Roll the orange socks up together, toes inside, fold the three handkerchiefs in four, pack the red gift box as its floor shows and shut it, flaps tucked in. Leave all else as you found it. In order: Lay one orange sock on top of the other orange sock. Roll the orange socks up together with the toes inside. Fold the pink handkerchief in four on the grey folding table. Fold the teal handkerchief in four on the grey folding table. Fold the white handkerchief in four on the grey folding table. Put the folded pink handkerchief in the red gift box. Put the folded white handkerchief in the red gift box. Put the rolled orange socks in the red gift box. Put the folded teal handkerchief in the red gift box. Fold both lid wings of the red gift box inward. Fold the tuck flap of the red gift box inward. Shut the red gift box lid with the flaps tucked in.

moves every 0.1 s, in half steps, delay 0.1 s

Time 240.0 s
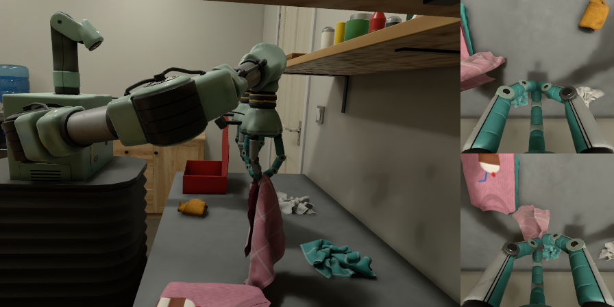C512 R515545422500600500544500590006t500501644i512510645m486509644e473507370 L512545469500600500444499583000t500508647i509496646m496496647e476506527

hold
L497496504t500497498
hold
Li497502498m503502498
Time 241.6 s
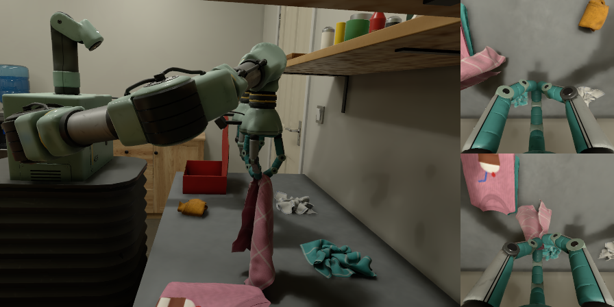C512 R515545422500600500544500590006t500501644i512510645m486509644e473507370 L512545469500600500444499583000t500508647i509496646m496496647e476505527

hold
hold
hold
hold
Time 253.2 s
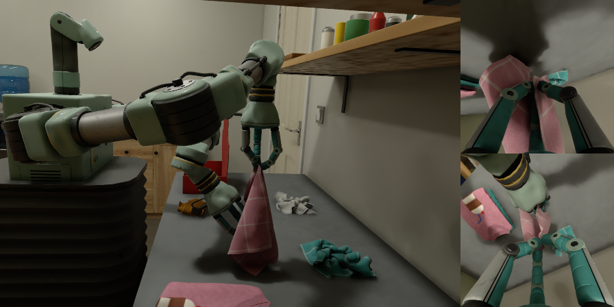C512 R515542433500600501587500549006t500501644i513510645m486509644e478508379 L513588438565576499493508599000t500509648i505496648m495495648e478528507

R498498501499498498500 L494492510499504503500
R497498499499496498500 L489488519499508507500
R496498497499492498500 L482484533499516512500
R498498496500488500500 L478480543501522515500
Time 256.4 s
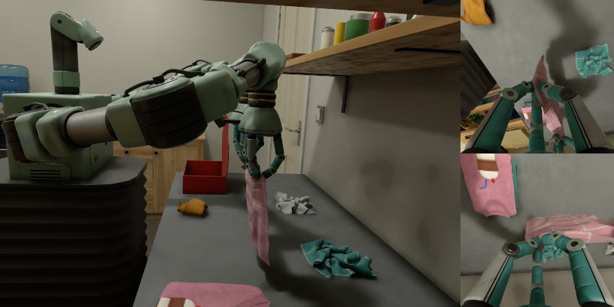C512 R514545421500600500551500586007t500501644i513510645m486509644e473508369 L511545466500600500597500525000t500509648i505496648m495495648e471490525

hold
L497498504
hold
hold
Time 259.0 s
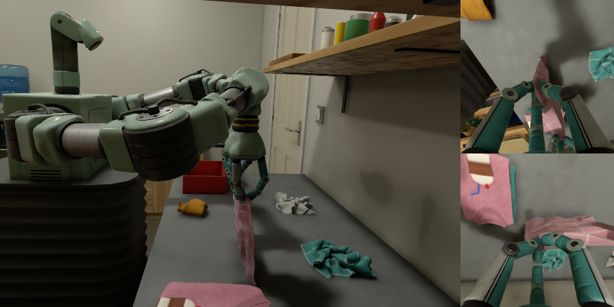C512 R506559421501600500547500588006t500501644i512510645m486509644e471519363 L502559466501600501597499525000t500509648i505496648m495495648e474497530

R448542498 L446542499
R446540499 L446540499
R446540499 L445538500
R444538498 L444538498
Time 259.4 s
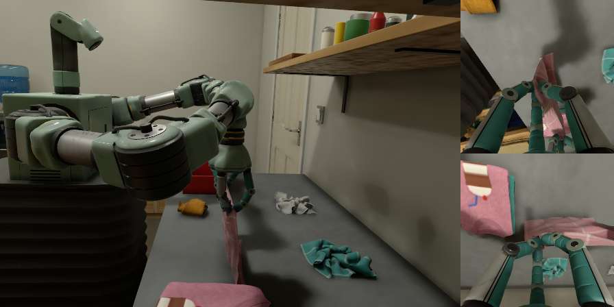C512 R498566420501600500547500588006t500501644i512510645m486509644e469525360 L495566465501600501597499525000t500509648i505496648m495495648e475501532

R444536498 L442536499
R441536497 L443536496
R442534499 L441534497
R441534497 L441534497
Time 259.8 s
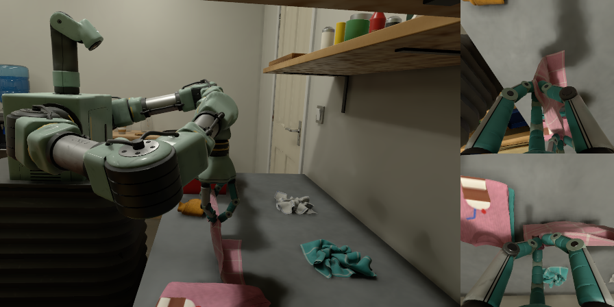C512 R489572420501600500547500588006t500501644i512510645m486509644e467530357 L486572464500600501597499525000t500509648i505496648m495495648e476505533

R441532497 L441532497
R441532497 L439532498
R439532498 L439532498
R439530498 L439530498
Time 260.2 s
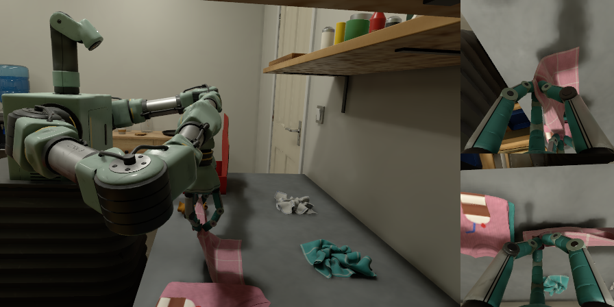C512 R481578419501600500547500588006t500501644i512510645m486509644e464535354 L477578464501600500597499525000t500509648i505496648m495495648e477509533

R439530498 L439530498
R444526498 L442528499
R446524499 L446524499
R455520499 L455520499
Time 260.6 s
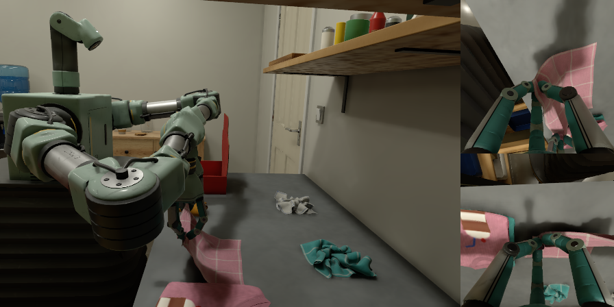C512 R473582419501600500547500588006t500501644i512510645m486509644e462539352 L470582463500600500597499525000t500509648i505496648m495495648e478512532

R464514499 L464514499
R478508499 L476508500
hold
hold
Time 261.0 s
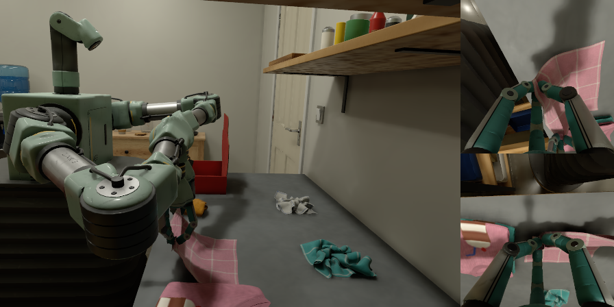C512 R467585418501600500547500588006t500501644i512510645m486509644e460541351 L463585463500600500597500525000t500509648i505496648m495495648e478515530

R496498502
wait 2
R501498502 L505498502
R508498503 L512498503498502501500
R514500502 L526498503
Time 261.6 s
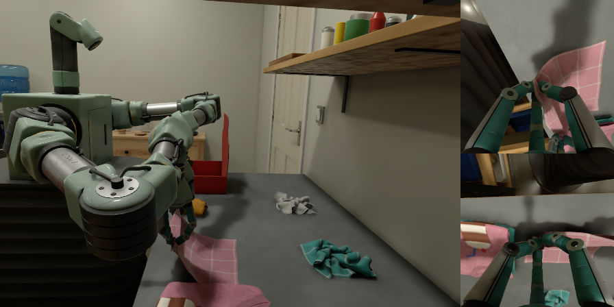C512 R467585418501600500547500588006t500501644i512510645m486509644e460542351 L463585463500600500597500525000t500509648i505496648m495495648e478515530

R521502503 L535498504498504501500
R528504502 L543500502500504500500
R532506503 L549502501500506500500
R537508503 L552504502
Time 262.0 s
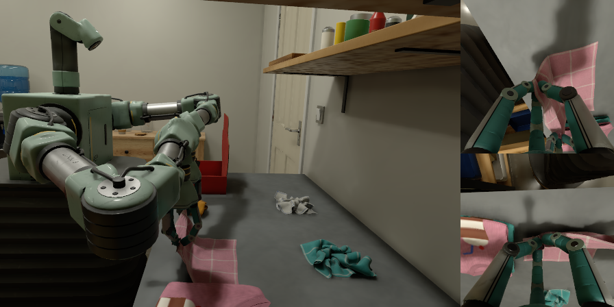C512 R470586418500600500547500588006t500501644i512510645m486509644e460542351 L468585463500600500597500523000t500509648i505496648m495495648e478515531

R538510502 L552504502499504498500
R538512502500500500500 L552508502499504498500
R538516502500502500500 L552512502499504498500
R536518501500504500500 L550518503500504500500
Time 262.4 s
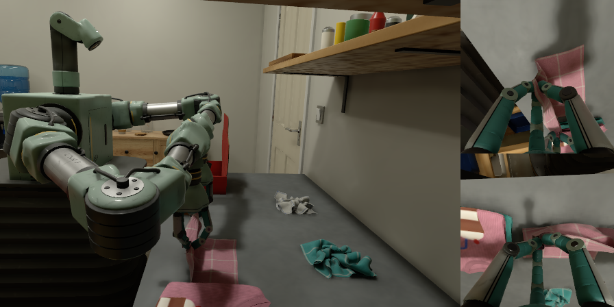C512 R477588419500600500547500588006t500501644i512510645m486509644e461542352 L477587463500600500598500520000t500509648i505496648m495495648e478515532

R536520501500504500500 L549522501500504500500
R536522501500506500500 L547524502500504500500
R536522501 L547524500499506498500
R536524501499504498500 L547526500
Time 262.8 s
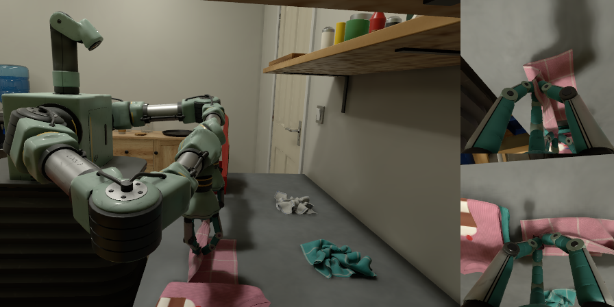C512 R483592418500600500549500587006t500501644i512510645m486509644e461544353 L485590463499600500598501518000t500509648i505496648m495495648e478517531

R533526500499504498500 L545528501499506498500
R529526500 L540528501
R527524501500504500500 L537526503500504500500
R521520501500504500500 L529522502
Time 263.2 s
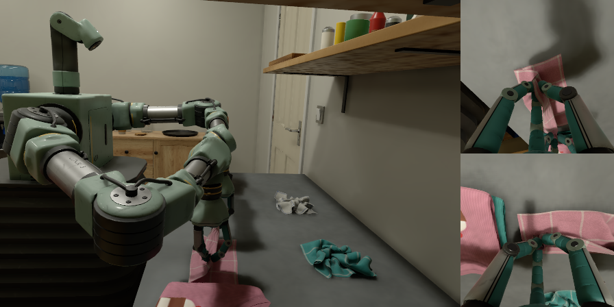C512 R488596418500600500551500586006t500501644i512510645m486509644e462546354 L493595462500600500599500515000t500509648i505496648m495495648e479520530

R516514501 L521518503500502500500
R509508500 L512510503
L505504502
hold
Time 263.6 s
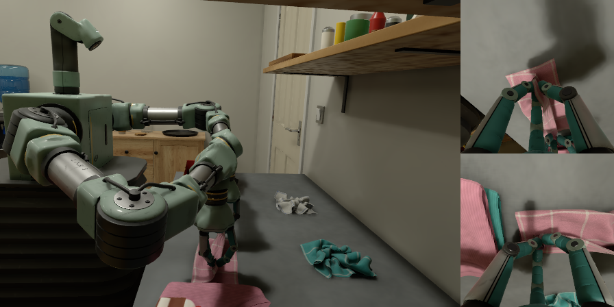C512 R491599418500600500552500585007t500501644i512510645m486509644e462547355 L496598462499600500599501514000t500509648i505496648m495495648e479522529

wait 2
R498502501 L499502503
R498506501500502500500 L501506502
R501512502500504500500 L504514503
R503518501 L504520503499502498500
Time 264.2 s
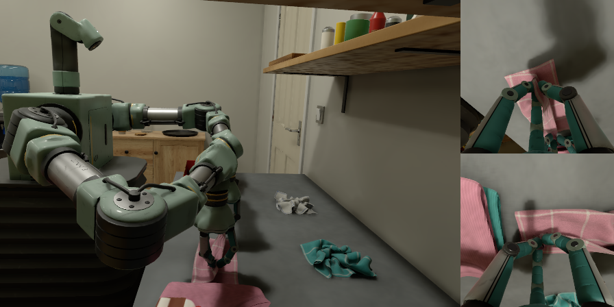C512 R491599418500600500552500585007t500501644i512510645m486509644e462548355 L496598462500600500599500514000t500509648i505496648m495495648e479523529

R503522501497504499500 L505524502
R503524501497504499500 L505526502
R503520501497504499500 L505522502
R503514501500504500500 L504518503
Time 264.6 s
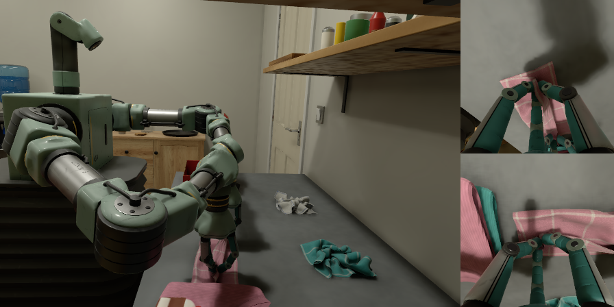C512 R492603418500600500554500584007t500501644i513510645m486509644e462550355 L498602462500600500599500514000t500509648i505496648m495495648e479525528

R501508502
hold
hold
hold
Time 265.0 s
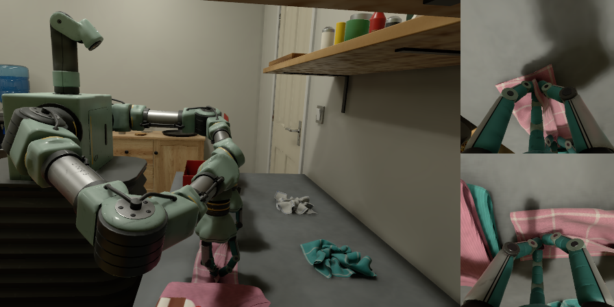C512 R492605418500600500556500583007t500501644i512510645m486509644e462551355 L498605462500600500599500513000t500509648i505496648m495495648e479527528

R494496501 L495492503
R491490500 L490486502
R487478500499498498500 L485474501500498500500
R482470500499496498500 L478466501
